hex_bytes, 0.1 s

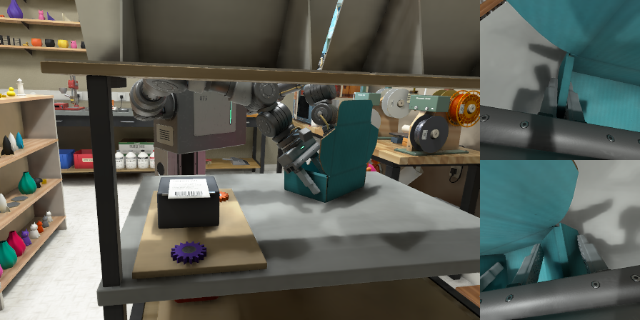R 223 243 796, 62 76 -18, -67 40 -63, 53. L 359 256 940, 39 83 -39, -73 1 -69, 9. Base. Camera 289, 1 23 97, 100 -3 0

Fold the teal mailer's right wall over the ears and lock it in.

7E681D8296D48047389BE800800800800800800FFF800800800
